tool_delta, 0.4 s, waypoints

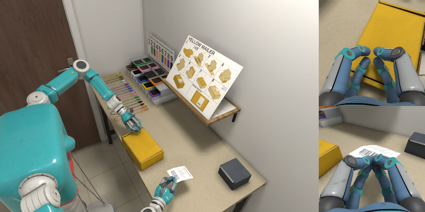R 59 897 521, 46 14 87, 58 70 -42, 0, tips 0 -6 122, 6 0 123, 0 6 122, -6 0 123. L -129 932 874, 67 57 -47, -6 -59 -80, 13, tips 0 13 123, 13 0 123, 0 -13 123, -13 0 123. Base. Camera 1900, 0 65 76, 100 0 0

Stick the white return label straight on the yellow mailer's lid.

R436426524506494499500t500515491i480500486m500477483r523500483 L502498500500500500501t500500500i500500499m500500500r499500500 B500500500
